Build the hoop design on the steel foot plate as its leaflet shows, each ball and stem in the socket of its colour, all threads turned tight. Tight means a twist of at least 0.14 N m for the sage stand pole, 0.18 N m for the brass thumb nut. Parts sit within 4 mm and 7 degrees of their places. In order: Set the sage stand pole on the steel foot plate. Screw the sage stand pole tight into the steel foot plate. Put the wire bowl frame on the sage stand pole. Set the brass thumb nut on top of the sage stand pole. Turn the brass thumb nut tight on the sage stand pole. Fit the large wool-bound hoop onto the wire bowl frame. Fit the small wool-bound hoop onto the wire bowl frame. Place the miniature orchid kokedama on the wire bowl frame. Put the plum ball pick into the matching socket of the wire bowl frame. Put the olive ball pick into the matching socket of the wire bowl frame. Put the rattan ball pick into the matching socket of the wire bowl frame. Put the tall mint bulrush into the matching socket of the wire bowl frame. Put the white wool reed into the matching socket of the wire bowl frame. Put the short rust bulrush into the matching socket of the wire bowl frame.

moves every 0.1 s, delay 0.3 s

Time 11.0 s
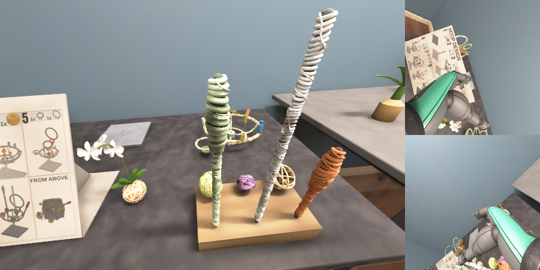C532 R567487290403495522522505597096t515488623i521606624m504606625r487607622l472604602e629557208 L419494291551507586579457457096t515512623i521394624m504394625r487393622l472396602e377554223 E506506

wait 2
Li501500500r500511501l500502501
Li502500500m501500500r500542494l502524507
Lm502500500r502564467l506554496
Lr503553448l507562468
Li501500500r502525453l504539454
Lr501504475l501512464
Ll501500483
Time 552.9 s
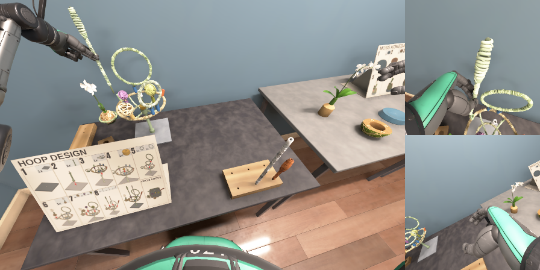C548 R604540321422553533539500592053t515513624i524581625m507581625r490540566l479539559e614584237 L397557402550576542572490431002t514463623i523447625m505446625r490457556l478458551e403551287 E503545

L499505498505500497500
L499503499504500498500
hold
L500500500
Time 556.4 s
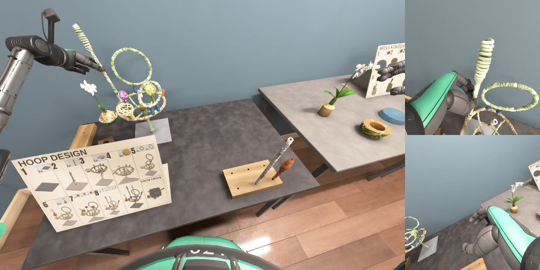C548 R604540322422553533539500592053t515513624i524581625m507581625r490540566l479539559e614584237 L397568401553569549572493431004t514464624i523446625m505445625r490457556l478458551e399560280 E503545

Lt500507500i500491500m500491500r500501502l500501501
L500499500t500514500i500484500m500484500r500504504l501502505
Li501485500m500485500r500501505l500501504
Lm501491500r500503505l501502504
Lr500500506l500501504
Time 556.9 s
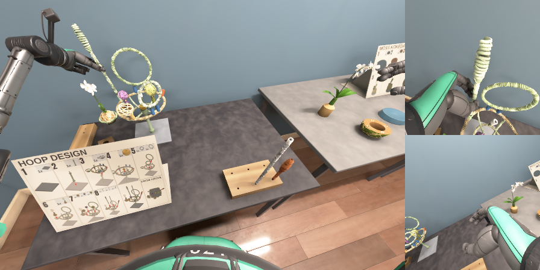C548 R604540322422553533539500592053t515513624i524581625m507581625r490540566l479539559e614584237 L397568401553569549572493431015t514469624i523439625m505439625r490457557l478459551e399560280 E503545

Lt501501500l501501504
Lt501500501
Lr500500502
Ll500500501
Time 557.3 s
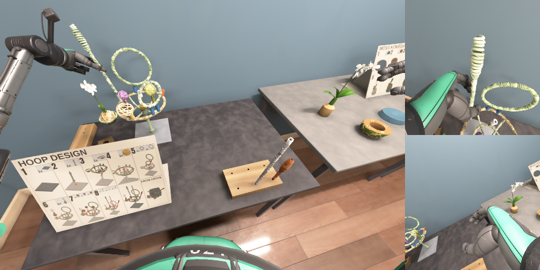C548 R604540322422553533539500592053t515513624i524581625m507581625r490540566l479539559e614584237 L397568401553569549572493431038t514480624i524427625m506427625r490460564l478461557e399560280 E503545

L499499499
hold
hold
L498499498
L494496493
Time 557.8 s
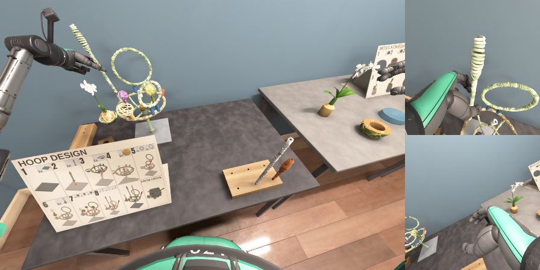C548 R604540322422553533539500592053t515513624i524581625m507581625r490540566l479539559e614584237 L397568401553569549572493431038t515480625i524427625m506427625r490460566l479461559e399560280 E503545

L489492487
L485487480
L490484474500501500500
L513484472500503500500
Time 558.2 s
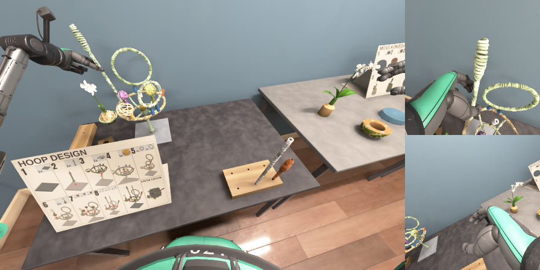C548 R604540321422553533539500592053t515513624i524581625m507581625r490540566l479539559e614584237 L395566399553569549572493431038t515480625i524427625m506427625r490460566l479461559e398559279 E503545

L536485473500505500500
L548486474500505500500
L550486474500505500500
L549487474500506500500e492497487
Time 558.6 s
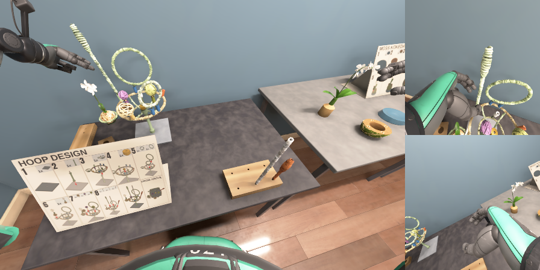C548 R604540322422553533539500592053t515513624i524581625m507581625r490540566l479539559e614584237 L397560389554569548571494429038t515479625i524427625m506426625r490460566l479461559e391559271 E503545

L549489474500506500500
L549491473500506500500
L550492473501506501500
L550493474501506501500
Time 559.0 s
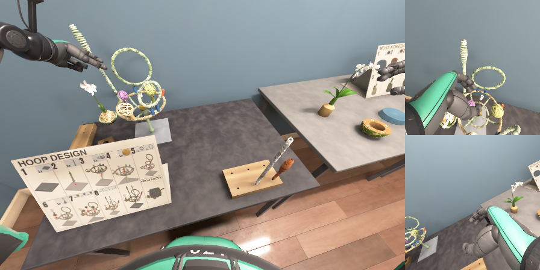C548 R604540322422553533539500592053t515513624i524581625m507581625r490540566l479539559e614584237 L417555378557569544565495425038t515479625i524427625m506426625r490460566l479461559e387559264 E503545

L551495474500506500500
L551497474500506500500
L550498473500505500500
L550499473501505500500
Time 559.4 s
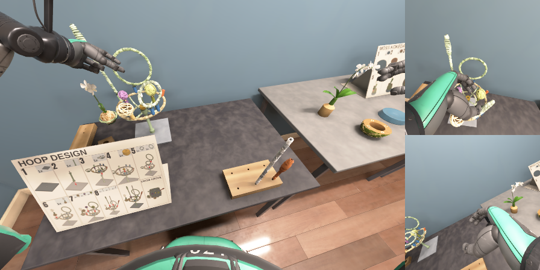C548 R604540322422553533539500592053t515513624i524581625m507581625r490540566l479539559e614584237 L439552366559570541560497420038t515479625i524427625m506426625r490460566l479461559e386559262 E503545

L550499474501506501500
L550499474500506501500
L550499473500506500500
L550500473501506500500e520506522
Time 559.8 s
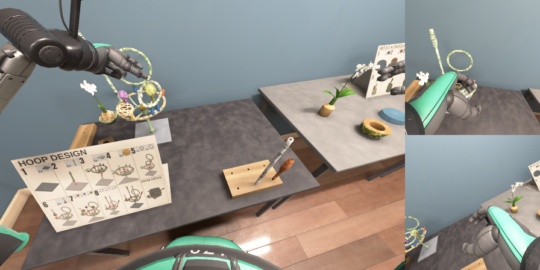C548 R604540322422553533539500592053t515513624i524581625m507581625r490540566l479539559e614584237 L460551355562569537554498416038t515479625i524427625m506426625r490460566l479461559e390562266 E503545

L550500474501505501500
L550500474500505501500
L550501473500506501500
L549505473501506501500
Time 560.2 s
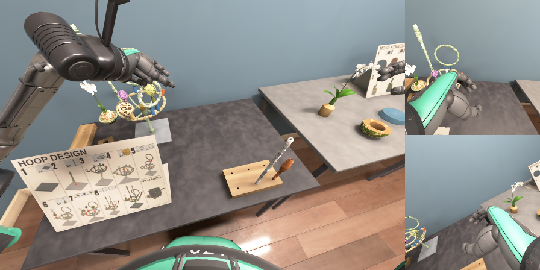C548 R604540321422553533539500592053t515513624i524581625m507581625r490540566l479539559e614584237 L482551343564570533547499412038t515479625i524427625m506426625r490460566l479461559e397566274 E503545

L548510474501505500500
L547517475500505500500
L545523476500505500500e530509510
L542529478501504500500e525511504
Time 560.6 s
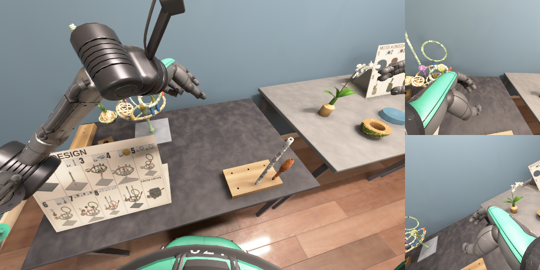C548 R604540321422553533539500592053t515513624i524581625m507581625r490540566l479539559e614584237 L503553332565570529540501408038t515479625i524427625m506426625r490460566l479461559e411569286 E503545

L538534479501504500500e522514499
L534540481500504501500e518517495
L531543483500504501500e515517493
L530545484500503500500e513517491
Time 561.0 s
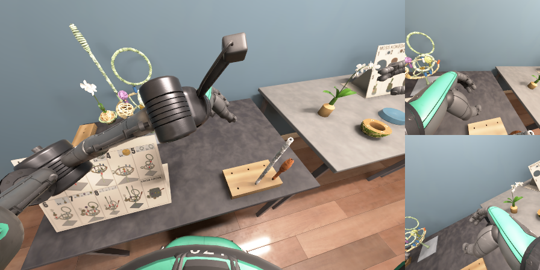C548 R604540322422553533539500592053t515513624i524581625m507581625r490540566l479539559e614584237 L522564322567570525534502406038t515479625i524427625m506426625r490460566l479461559e424574290 E503545

L529545485500503500500e513517490
L528544485500503500500e513516490
L526542487501503500500e513514490
L523538490e512512491
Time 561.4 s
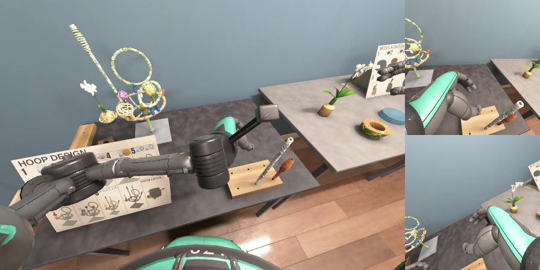C548 R604540322422553533539500592053t515513624i524581625m507581625r490540566l479539559e614584237 L536583315567571522529502404038t515479625i524427625m506426625r490460566l479461559e432581288 E503545

L520534493500501500500e512510493
L516529496500501500500
L513523498500501500500
L510517500
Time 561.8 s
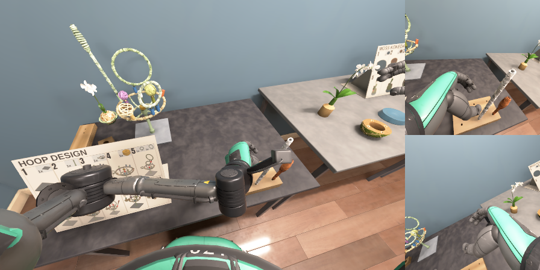C548 R604540322422553533539500592053t515513624i524581625m507581625r490540566l479539559e614584237 L546600310567571520526503403038t515479625i524427625m506426625r490460566l479461559e438587284 E503545

L507512501
L503506501
hold
hold
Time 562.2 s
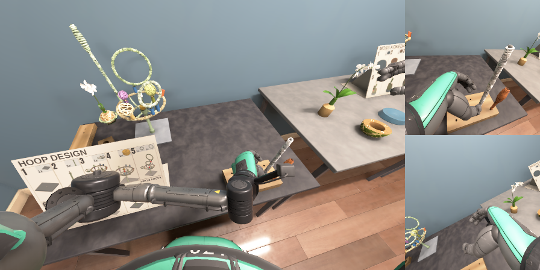C548 R604540322422553533539500592053t515513624i524581625m507581625r490540566l479539559e614584237 L552609309568571519525503403038t515479625i524427625m506426625r490460566l479461559e442590281 E503545

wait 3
L499500499
hold
hold
L505505502t500499500m500501500
L511510504t500495500i500504500m500504500
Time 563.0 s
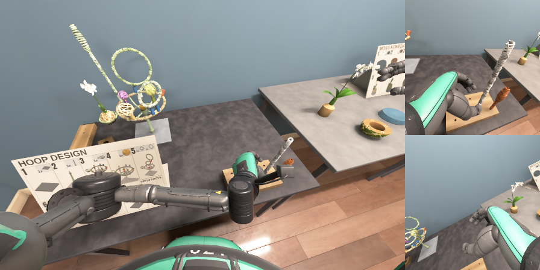C548 R604540322422553533539500592053t515513624i524581625m507581625r490540566l479539559e614584237 L552610309568571519525503403038t515479625i524427625m506426625r490460566l479461559e442590281 E503545

L515513504e513501501
L515514504m500504500e513500501
L513511504501500500500t500498499i500501500m500501500
L509508503t501490498i500504500m500504499r500500498l500500499
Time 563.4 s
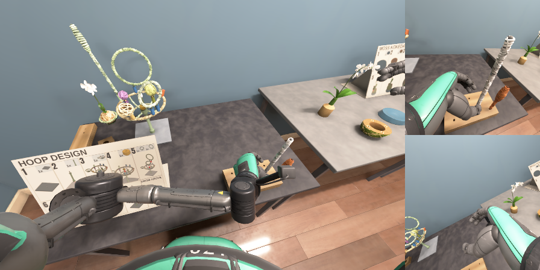C548 R604540322422553533539500592053t515513624i524581625m507581625r490540566l479539559e614584237 L554613310568571519525503403036t515478625i524427625m506428625r490460566l479461559e444591280 E503545

L504505501t500498500i500500501m500501500r500500499l501500500
Lt500492498i500503499m500504499r500500498l500500499
Lt499505501i500499500m500499501r500500501l500500501
hold
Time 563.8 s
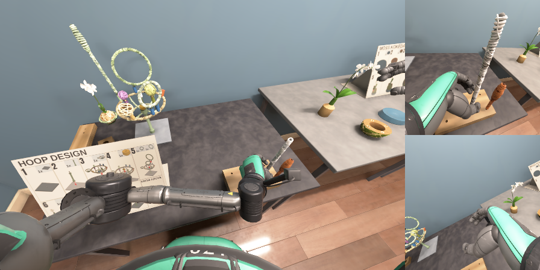C548 R604540322422553533539500592053t515513624i524581625m507581625r490540566l479539559e614584237 L560618312568571520525504403027t515473624i524431625m506431625r490460566l479461559e449591280 E503545

Lt500502502i500501501m500501501
Lt500497500i500504500m500505500
Lt500495500i500505500
Lt500494500i500506500m500505500
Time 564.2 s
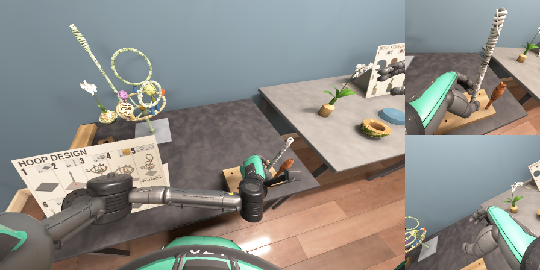C548 R604540322422553533539500592053t515513624i524581625m507581625r490540566l479539559e614584237 L560618312568571520525504403024t515472624i524432625m506433625r490460566l478461559e449591280 E503545

Li500505500m500505500
Lt500496500i500505500m500505500
Lt500495500i500505500m500505500
Lt500495500i500505500m500501500
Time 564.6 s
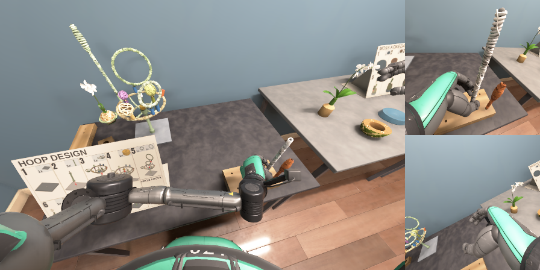C548 R604540322422553533539500592053t515513624i524581625m507581625r490540566l479539559e614584237 L560618312568571520525504403016t515468624i524437625m506438625r490460566l478461560e449591280 E503545

Lt500500499i500506500
Li500506500
Lt500494498i500502499m500504498
Lt501483495i499504497m499508497r500500498l501500498
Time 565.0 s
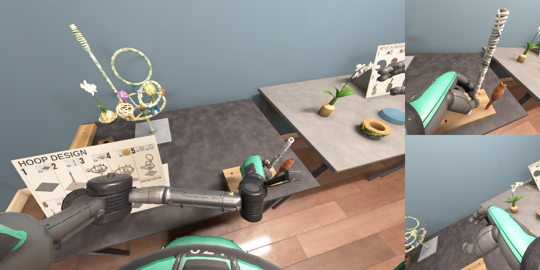C548 R604540322422553533539500592053t515513624i524581625m507581625r490540566l479539559e614584237 L560618312568571520525504403008t515465625i524443626m507441626r490460566l478461560e449591280 E503545

Lt503475492i498507496m499511496r500500497
Li498508496m499511495l501500497
Lt502479492i498509497m499512494r500500497l501500497
L500499500m499513494r500500497
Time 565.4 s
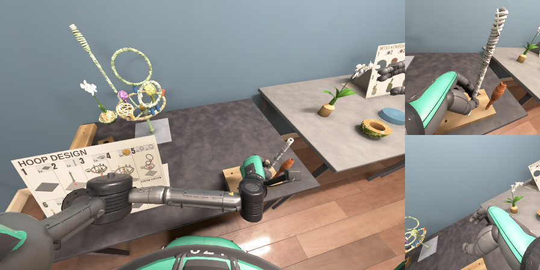C548 R604540322422553533539500592053t515513624i524581625m507581625r490540566l479539559e614584237 L560618312568571520525504403005t515464624i524446625m507441625r490460566l479461560e449591280 E503545

Lr500500497l501500498
Lt502479491r500500497l500500498
hold
L500498500r500499497l500500498
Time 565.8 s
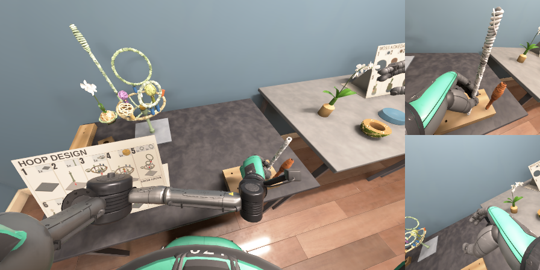C548 R604540322422553533539500592053t515513624i524581625m507581625r490540566l479539559e614584237 L560618312567571520525504403002t515461624i524447625m505442625r490460562l479461556e449591280 E503545

L500491499
L500481499
L498471501r499499498l500499499e501493508
L496465506500499501500e502490511
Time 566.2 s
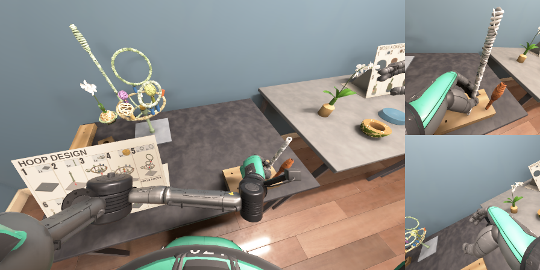C548 R604540322422553533539500592053t515513624i524581625m507581625r490540566l479539559e614584237 L560618312567571520525504403002t515461624i524447625m505442625r490460559l479461554e449591280 E503545

L489464518500497503500e500488513
L482465530501494504500t501480492r500499499l500499499e497486514
L477467537501493505500e495484515
L476467538501493505500e495482515
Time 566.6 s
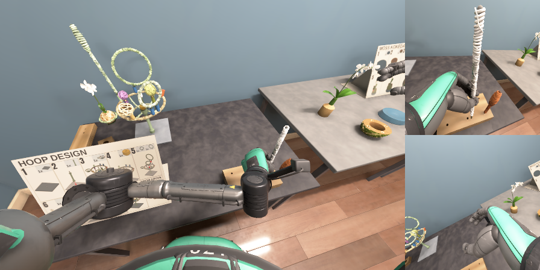C548 R604540322422553533539500592053t515513624i524581625m507581625r490540566l479539559e614584237 L559607313567571520525504403001t516461624i524448625m505442625r490459557l479460552e450589283 E503545

L476467538501493506500e496482515
L476466538501492506500e497481515
L475467537501492505500t500480492r500499500l500499500e497481514
L474468537501492505500e496480513
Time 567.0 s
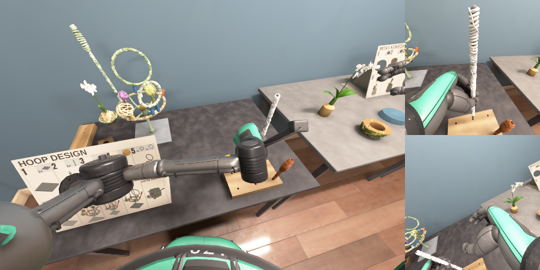C548 R604540322422553533539500592053t515513624i524581625m507581625r490540566l479539559e614584237 L550593327560575527534507406001t516461624i524448625m505442625r490458556l478459551e448582289 E503545

L473469537501492505500e496481512
L471470537501492504500e495481511
L469471537500492504500e494481510
L468472536500491504500e494480509
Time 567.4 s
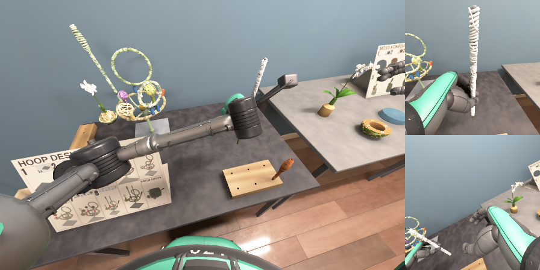C548 R604540322422553533539500592053t515513624i524581625m507581625r490540566l479539559e614584237 L539579344550579534543511411001t516461624i524448625m505442625r490457556l478458551e446574295 E503545

L468473535501491504500t499480492e494481508
L466475535501491503500e493482507
L464475535501490502500e492482506
L463476534500490502500
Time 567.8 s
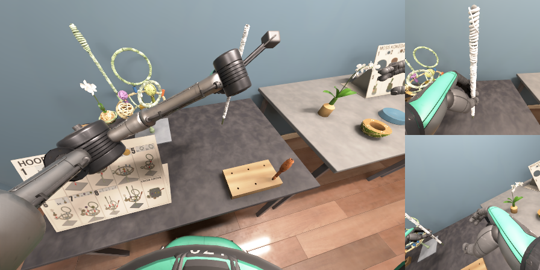C548 R604540321422553533539500592053t515513624i524581625m507581625r490540566l479539559e614584237 L526566360541582540553514416001t516461624i524448625m505442625r490457556l478458551e444565300 E503545

L462477532500490502500
L460477531500490502500
L459478530501490501500t499479491m500513493
L458479529501490500500t499477490i498508496m500514493
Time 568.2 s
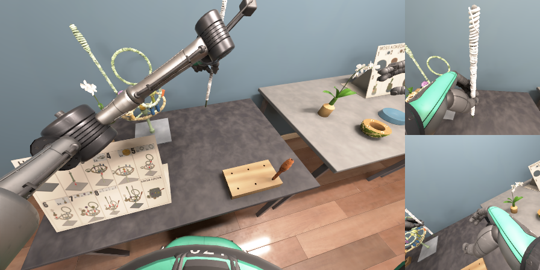C548 R604540322422553533539500592053t515513624i524581625m507581625r490540566l479539559e614584237 L510556375532583545564517425001t516461624i524448625m505442625r490457556l478458551e441558302 E503545

L456480527500490500500e490483502
L454482526500489499500e490482502
L453484524500489498500i498506497
L451486522500489498500
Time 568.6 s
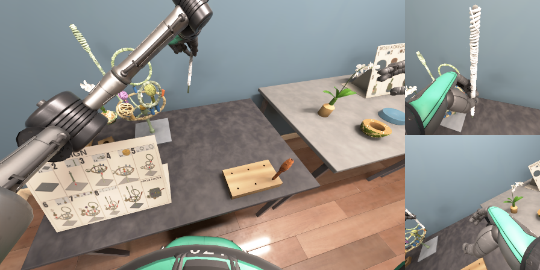C548 R604540322422553533539500592053t515513624i524581625m507581625r490540566l479539559e614584237 L492547388524584550574518435001t515461624i524448624m505442625r490457556l478458551e438551304 E503545

L450490520500489497500
L448495518501489496500
L446500515501489496500
L446504513501489495500e484497496
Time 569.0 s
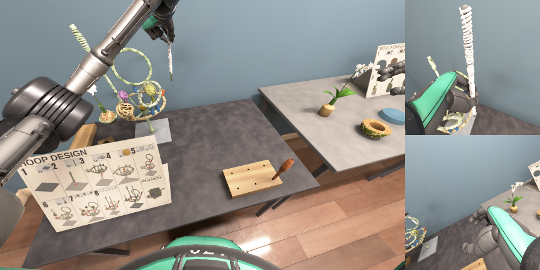C548 R604540322422553533539500592053t515513624i524581625m507581625r490540566l479539559e614584237 L472540399518584552583515447000t515461624i523449624m505442625r490457556l478458551e434545304 E503545

L448509510500489494500e483499495
L451513507501489494500e484503495
L457517505501491494500
L464518504501493495500
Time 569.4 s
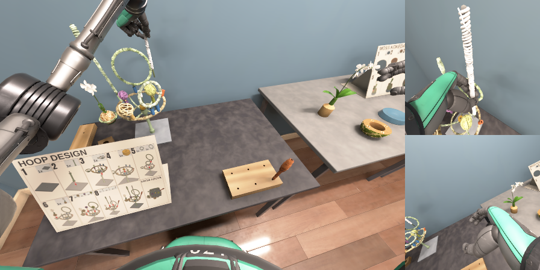C548 R604540322422553533539500592053t515513624i524581625m507581625r490540566l479539559e614584237 L449539405515582555592510461000t515461624i523449624m505442625r490457556l478458551e429543303 E503545

L473520503500495497500t498478490i498506498m500514492
L482520502500496498500
L490518501
L496515500
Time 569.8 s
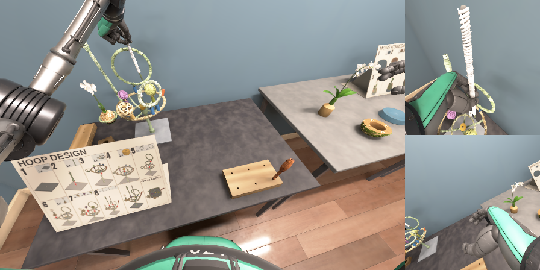C548 R604540321422553533539500592053t515513624i524581625m507581625r490540566l479539559e614584237 L430546408514581558596502474000t515461624i523449624m505442625r490457556l478458551e423545301 E503545

L499509499
hold
hold
L501502501499499501500
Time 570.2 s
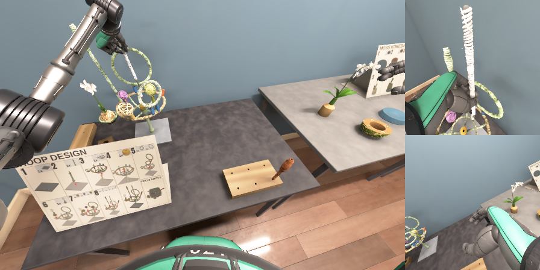C548 R604540321422553533539500592053t515513624i524581625m507581625r490540566l479539559e614584237 L425554408514580558597500477000t515460624i523448624m505442625r490457556l478458551e421549299 E503545

L501505503498499503500
L500505504498500504500
L500504503498500503500
L500502501
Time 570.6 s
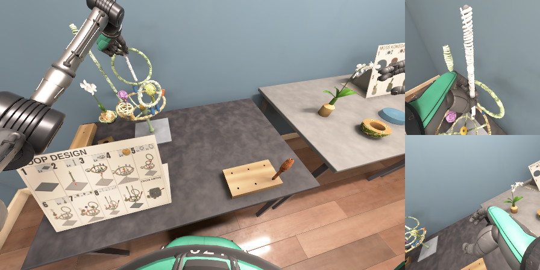C548 R604540321422553533539500592053t515513624i524581625m507581625r490540566l479539559e614584237 L425555409513581558597500478000t515460624i523448624m505442625r490457556l478458551e421549299 E503545

L500501500
hold
hold
Lt498479491m500515492
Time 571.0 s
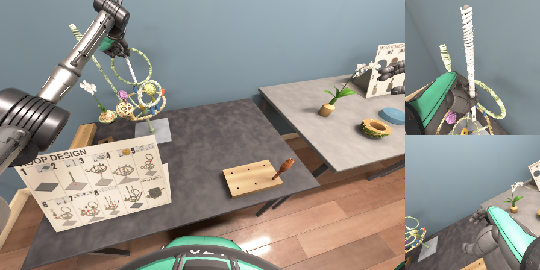C548 R604540321422553533539500592053t515513624i524581625m507581625r490540566l479539559e614584237 L425557410510583555597504478000t515460624i523448624m505442625r490457556l478458551e423548300 E503545

hold
L500501500
L500503500501500501500
L500505499
L500505499
L499505500
L499506500
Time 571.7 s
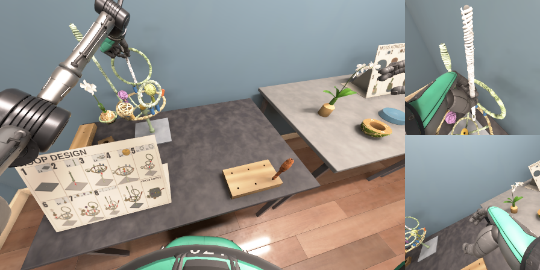C548 R604540321422553533539500592053t515513624i524581625m507581625r490540566l479539559e614584237 L425558410509582556597504478000t515461624i523448624m505442625r490457556l478458551e423549300 E503545

L500506500
L500505500
L500505500
L500505499
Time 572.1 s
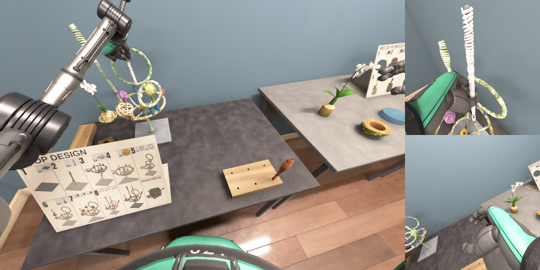C548 R604540321422553533539500592053t515513624i524581625m507581625r490540566l479539559e614584237 L425560410509582556597505478000t515461624i523448624m505442625r490457556l478458551e423551300 E503545

L500505499
L500505500
L500506500
L500506500
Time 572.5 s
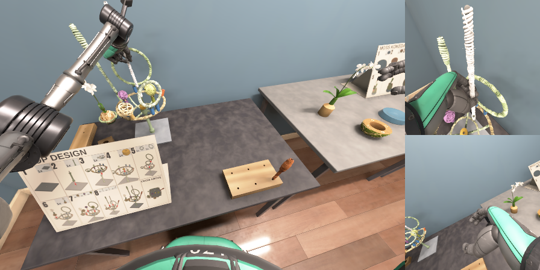C548 R604540321422553533539500592053t515513624i524581625m507581625r490540566l479539559e614584237 L425563410509582556597505478000t515461624i523448624m505442625r490457556l478458551e422552299 E503545

L500504500
hold
L500500500t497479491i499506498m500516492
hold
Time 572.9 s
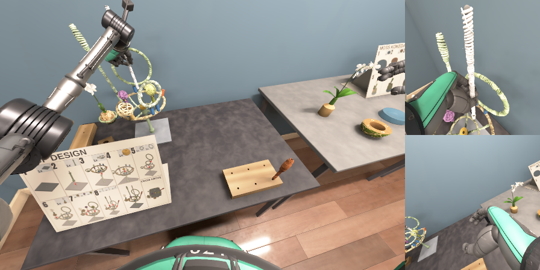C548 R604540321422553533539500592053t515513624i524581625m507581625r490540566l479539559e614584237 L425565410509582556597505478000t515461624i523448624m505442625r490457556l478458551e422553299 E503545

hold
hold
hold
hold
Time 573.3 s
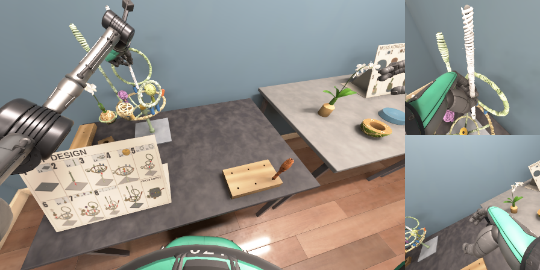C548 R604540321422553533539500592053t515513624i524581625m507581625r490540566l479539559e614584237 L425565410509582556597505478000t514461624i523449624m505442625r490457556l478458551e422553299 E503545

hold
E491498
E471494
E452489
E448488
E463492
hold
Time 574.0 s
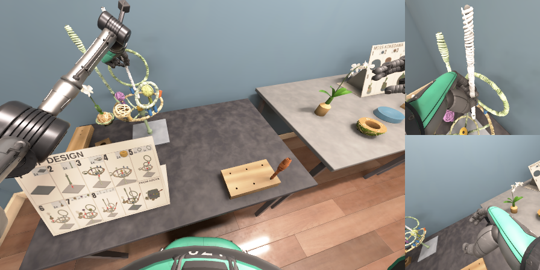C548 R601540325421553530535500594053t515513624i524581625m507581625r490540566l479539559e613584241 L418565407507582557598505481000t514461624i523449624m505442625r490457556l478458551e420553296 E500544

hold
hold
hold
hold
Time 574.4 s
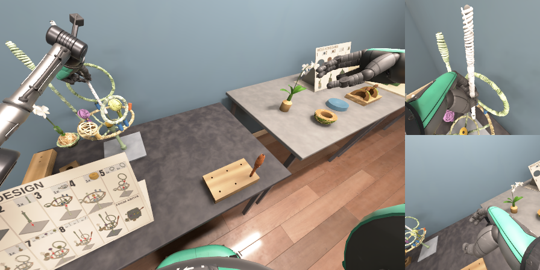C546 R583541340417553516518500598053t515513624i524581625m507581625r490540566l479539559e610585259 L389566388497582557600505499000t514461624i523449624m505442625r490457556l478458551e410554279 E490542

hold
Lt497485494i499504498m501512494
L500500499t499496499i500501500m500503499
Lt500501500i500499500m500499500
Lt500501500i500498500m499499500
Lt500501500i500498500m500498500
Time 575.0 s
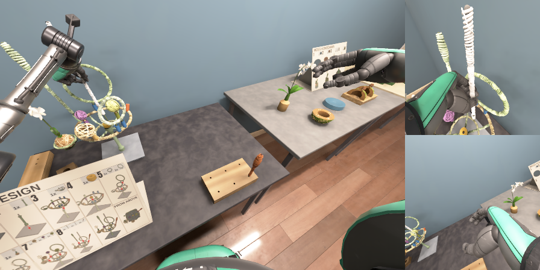C546 R582541341417553515518500598053t515513624i524581625m507581625r490540566l479539559e610585260 L387566388496582557600505500001t514461624i523449624m505442625r490457556l478458551e409554279 E490542

Lt500502500i500498500m500498500
Lt500507500i500491501m500494500r500501502l500501501
Lt500513500i500486501m501487500l501502503
Lt500515500i500483501m501486500r500502506l501502506
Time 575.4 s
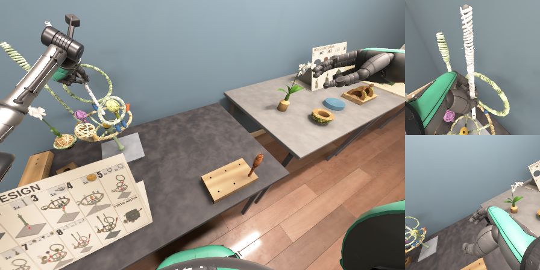C546 R582541340417553515518500598053t515513624i524581625m507581625r490540566l479539559e610585260 L387566387496582557600505500006t515463624i523446625m505439625r490457556l478458551e409554279 E490542

Li500488500m501492500r500501504l500500504
Lm501499500l500501503
Lm501501500r500500502l500500502
hold
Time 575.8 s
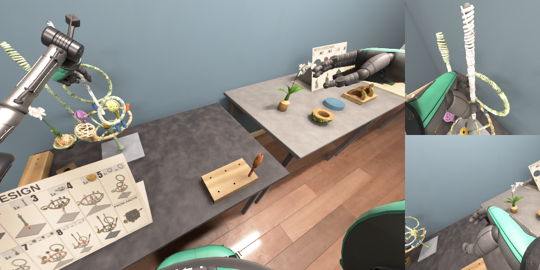C546 R582541340417553515518500598053t515513624i524581625m507581625r490540566l479539559e610585260 L387566387496582557600505500033t515476624i524431626m505426625r490459560l479460555e409554279 E490542

Lr500500502l501500502
Lr500500502
Lr500500502
L499500499r500500502l500500501
hold
L500500499r500501501
L500500499
